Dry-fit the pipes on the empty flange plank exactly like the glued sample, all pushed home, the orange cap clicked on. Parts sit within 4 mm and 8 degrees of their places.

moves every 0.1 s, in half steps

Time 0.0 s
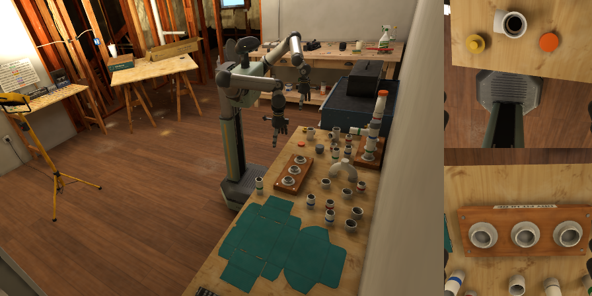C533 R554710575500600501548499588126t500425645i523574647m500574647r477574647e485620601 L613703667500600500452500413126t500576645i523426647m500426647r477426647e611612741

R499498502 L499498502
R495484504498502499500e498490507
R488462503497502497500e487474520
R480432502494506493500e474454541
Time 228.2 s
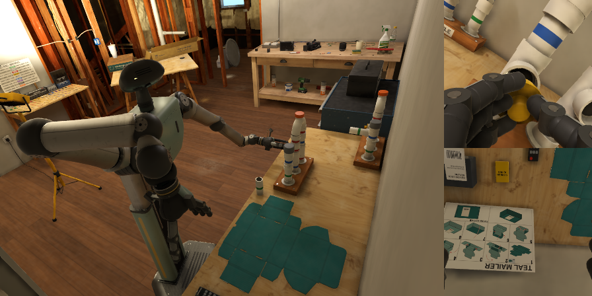C533 R457640364516599495538499593126t500425645i523574647m500574647r477574647e373571390 L570743604586499449455450426012t500517645i523497645m500488647r477493647e465692610

L501496498
L505494496500502500500
L508492498500504500500
L507494496
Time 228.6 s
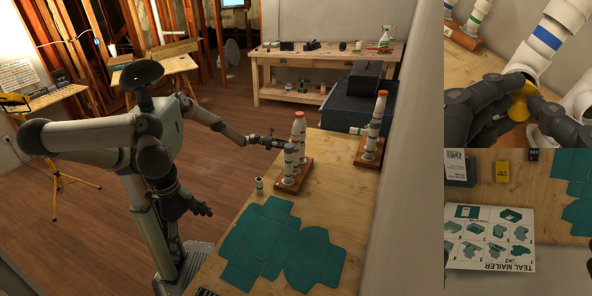C533 R457640364515599495538499593126t500425645i523574647m500574647r477574647e373571390 L572742604585499447454450427012t500517645i523497645m500488647r477493647e465693608

L507494496500502500500
L507494496
L507496494
L507498494
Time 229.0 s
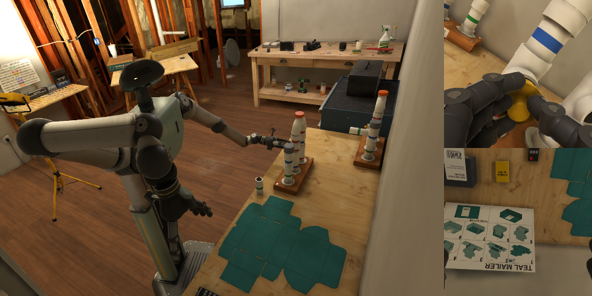C533 R457640364515599495538499593126t500425645i523574647m500574647r477574647e373571390 L574741603584499446453450427012t500517645i523497645m500488647r477493647e467693606

L507498494
L507498494
L507496494
L507496494
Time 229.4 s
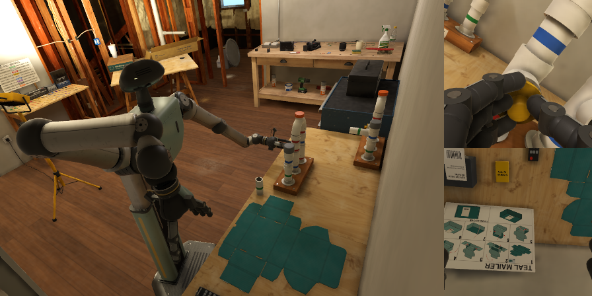C533 R457640364515599495538499593126t500425645i523574647m500574647r477574647e373571390 L576742601584499447453450427012t500517645i523497645m500488647r477493647e467694605

L508498491
L508496491
L504496493500496500500e503490510
L499496496
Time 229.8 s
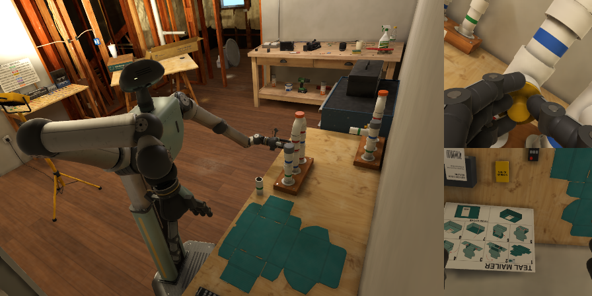C533 R457640364515599495538499593126t500425645i523574647m500574647r477574647e373571390 L577741600585499447454450427012t500517645i523497645m500488647r477493647e468693605

hold
hold
hold
hold
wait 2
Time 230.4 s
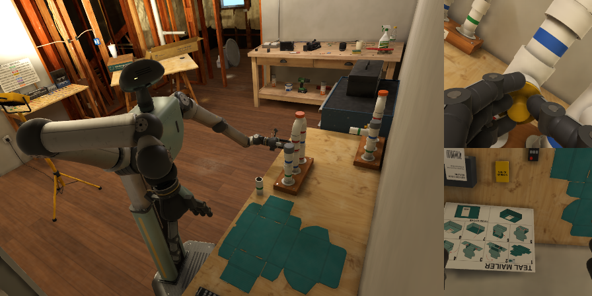C533 R457640364515599495538499593126t500425645i523574647m500574647r477574647e373571390 L577742600585499448455450426012t500517645i523497645m500488647r477493647e468693606

L496496501
hold
hold
hold
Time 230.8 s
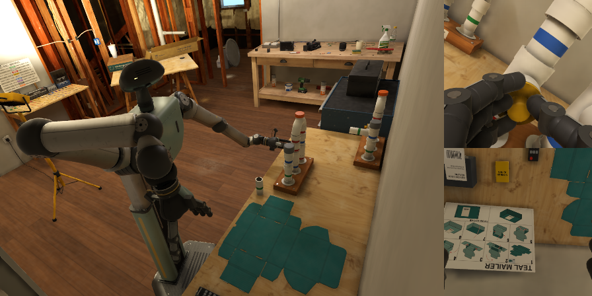C533 R457640364515599495538499593126t500425645i523574647m500574647r477574647e373571390 L577741600585499448455450426012t500517645i523497645m500488647r477493647e468692606

L499496498
L503496495t500495498m500508497r500502499
Lt500498499m500503499r500501500
Lt500501500m500499500r500499500
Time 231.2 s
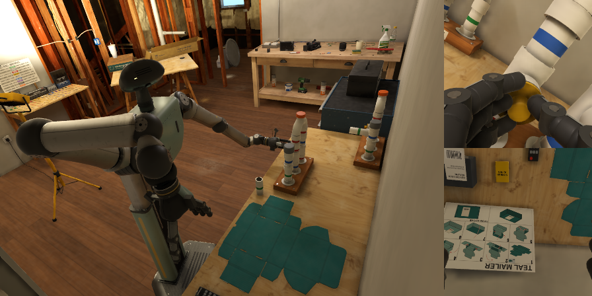C533 R457640364516599495538499593126t500425645i523574647m500574647r477574647e373571390 L578741600585499448455450426013t500518645i523497645m500487647r477492647e468692605

Li500499500
Lt500501500i500498500m500499500r500499500
Lt500501500m500499500r500498500
Lt500503500i500496500m500497500r500496500
Lt500507500i500490501m500493500r500490500
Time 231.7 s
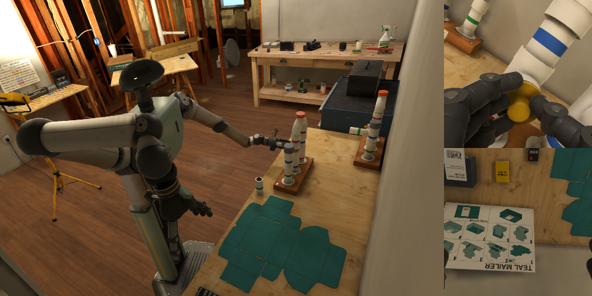C533 R457640364516599495538499593126t500425645i523574647m500574647r477574647e373571390 L578741600585499448455450426018t500520645i523494644m500485647r477490646e468692605

Lt500512499i500483501m500488499r500486499
Lt500516499i500482502m500485499r500483499
Lt500516499i500482501m500483499r500479499
Lt500511500i500486501m500483499r500476499
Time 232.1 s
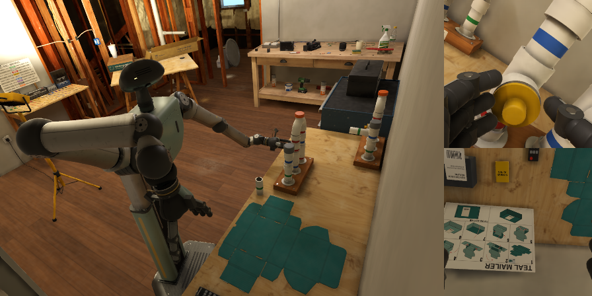C533 R457640364515599495538499593126t500425645i523574647m500574647r477574647e373571390 L578741599585499448455450426049t500535644i523475646m500469646r477470645e468692605

Lt500504500m500493500r500489500
Lt500499501i500495500m500500501r500499501
Lm500504501r500505501
Lt500497500r500505501
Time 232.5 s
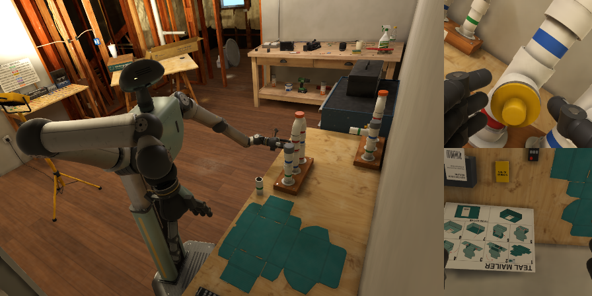C533 R457640364516599495538499593126t500425645i523574647m500574647r477574647e373571390 L578741599585499448455450426053t500536645i523468646m500465646r477465646e468693605

Lt500498500i500499500
hold
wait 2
L478494510e491478540
L459490516t500502500i500498500m500498500r500498500e483456571
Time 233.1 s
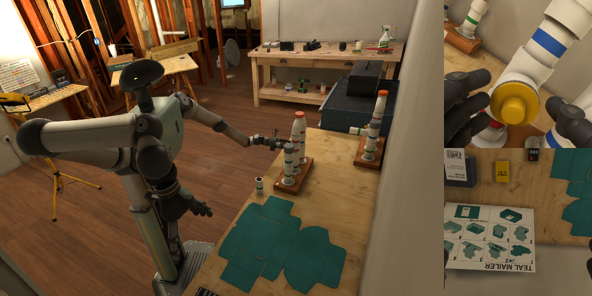C533 R457640364515599495538499593126t500425645i523574647m500574647r477574647e373571390 L578741599585499448454450426051t500535645i523467646m500467647r477467646e468691608

L454484513499498504500t500505500i500495500m500495500r500495500e487426587
L457480504499494511500e497408584
L459478501498490513500
L463482494497488518500
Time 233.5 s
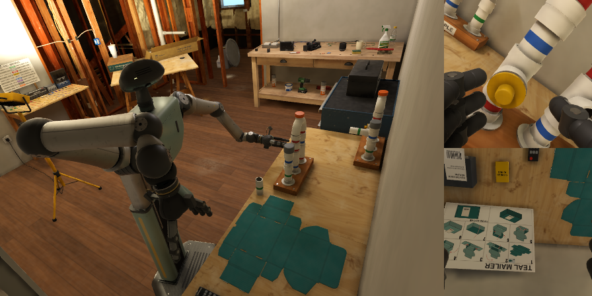C533 R457640364516599495538499593126t500425645i523574647m500574647r477574647e373571390 L567738602588504452462447425059t500539645i523463646m500462647r477463646e465673626

L473480491493482527500
L480480489491476536500
L484482486491472542500
L482478482487466549500
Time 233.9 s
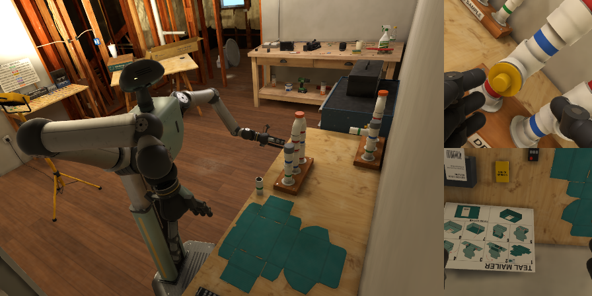C533 R457640364515599495538499593126t500425645i523574647m500574647r477574647e373571390 L563735601592524468490436424060t500539645i523463646m500462647r477462646e460655638

L481472478485460558500
L481472476487462558500
L483474478490466551500
L486476481491468548500
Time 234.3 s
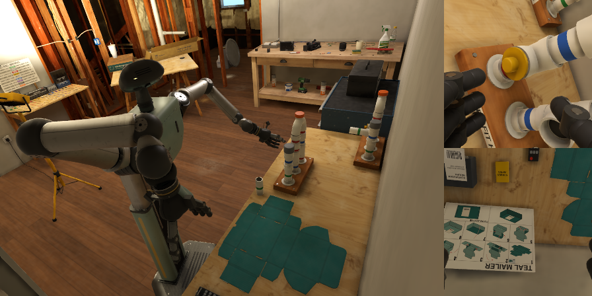C533 R457640364516599495538499593126t500425645i523574647m500574647r477574647e373571390 L559730597581557488537434435060t500539645i523463646m500462647r477462646e454642643

L488476480491468548500
L488476480490468546500
L488476480490468546500
L487472477488464553500e588492450
